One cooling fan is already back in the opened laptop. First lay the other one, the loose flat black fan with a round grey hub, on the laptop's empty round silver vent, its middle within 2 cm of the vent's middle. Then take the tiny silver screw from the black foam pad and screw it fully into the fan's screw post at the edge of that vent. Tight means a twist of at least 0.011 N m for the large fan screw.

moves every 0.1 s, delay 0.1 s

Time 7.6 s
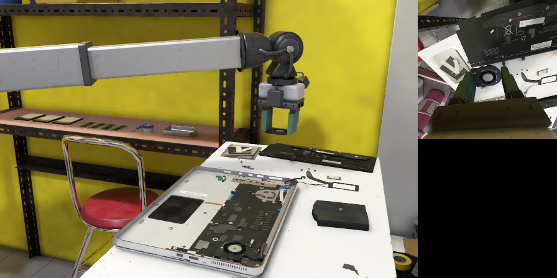C516 R541567487500600500585500447051e517519487

R487489434500521500500
R486493433499520500500
R487496436499519500500
R488498442500518500500
R490499452500515500500
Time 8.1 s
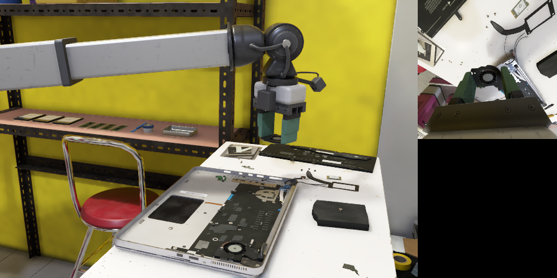C516 R534563454500600500560500420051e510515457

R491499460500513500500
R494499470500509500500
R495499478500507500500
R497499488
hold
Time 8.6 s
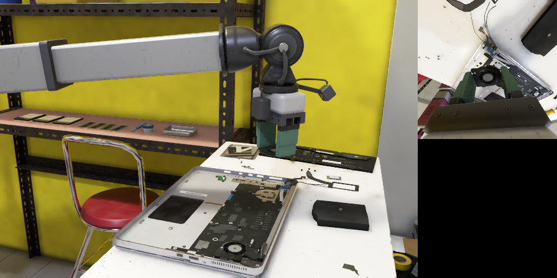C516 R530564438500600501545500410051e506515440

hold
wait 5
R498503499500508500500
R496508497500517500500
R493513495500527500500
R491516494500534500500
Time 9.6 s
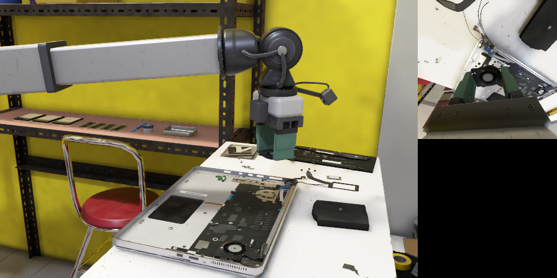C516 R530565437500600500535500406051e505517439

R491517494500537500500
R492516494500534500500
R493513495501527500500
R495509496501520500500
R497504498500511500500
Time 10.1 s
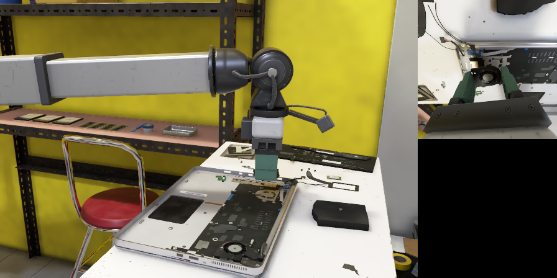C516 R526574434500600500479500402051e501525436

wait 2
R499498499500500500500
hold
R500499499
R500504499
R501510499
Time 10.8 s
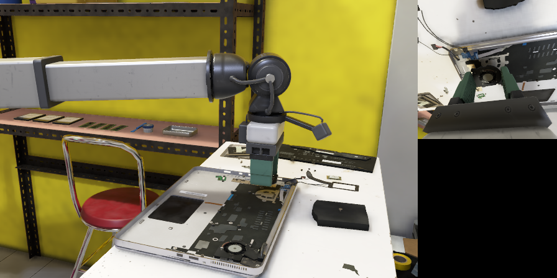C516 R525576434500600500469500405051e501527436

R500513500500501500500
R500512500500501500505
R500507500
R500502499
hold
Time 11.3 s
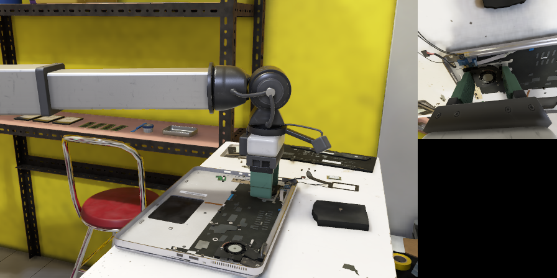C516 R526582434500600500468500405056e501532436

hold
hold
R499494500
R501488499500498499460
R508478494500487497500
R518471487499474494500
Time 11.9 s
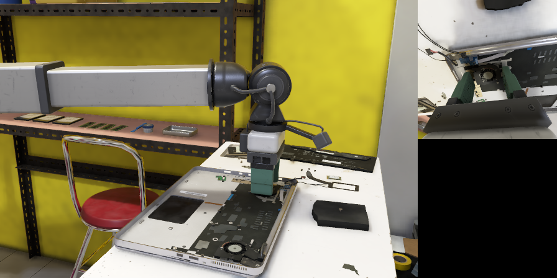C516 R526579434501600500470500405053e501530436

R532470478500462491500
R544475471501455490500
R548484468502455490500
R545490471502458490500
R537495476503464491500
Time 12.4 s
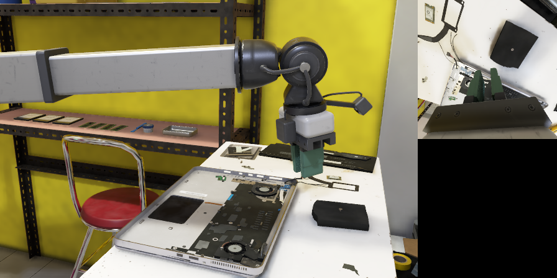C516 R545568422514599507538501407016e512520424

R530498481504470494500
R520503487503477496500
R512505491502483497500
R505504496501491498500
hold
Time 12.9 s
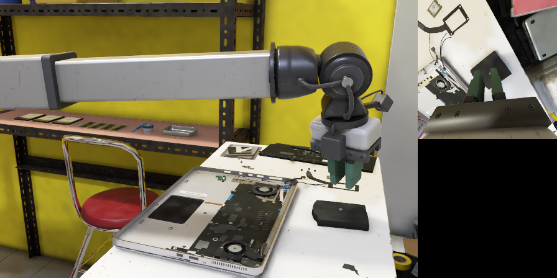C516 R557569414517597519574500433016e524521410

hold
hold
R498501501500490500496
R497504502500479500500
R496508502500466500500
R494510502500458500500
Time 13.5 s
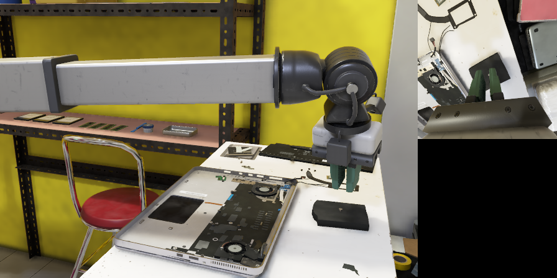C516 R557571414513597522586500448012e525523408

R493511502500455500500
R494509501500458499500
R495507500500466499500
R496505499500475500500
R497502500500486500500
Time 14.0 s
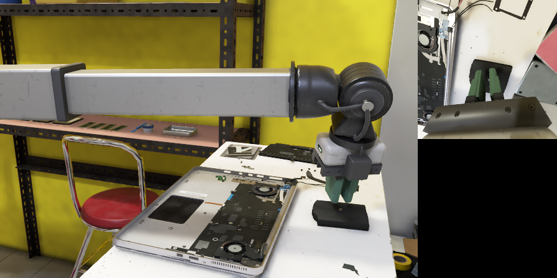C516 R554577415496597526599500515012e531528407

hold
hold
hold
R500501499
R500503499
R500505499
